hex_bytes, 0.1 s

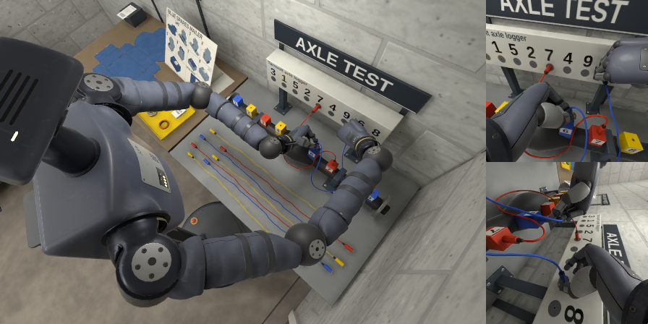R 279 797 440, 46 70 54, -75 -1 66, 12, tips 15 28 124, 15 66 125, 6 43 74, -10 40 66, -21 39 59. L 155 841 431, 66 74 -14, -27 6 -96, 0, tips 19 -39 126, 16 -52 126, 6 -45 63, -10 -42 56, -22 -42 51. Base. Camera 1027, -13 91 40, 99 14 0

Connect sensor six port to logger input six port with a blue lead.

800800800800800800E15800800800800800800800800800800800800800800800800800800800800800FEE800800800800800800800800800800800800800800800800800800
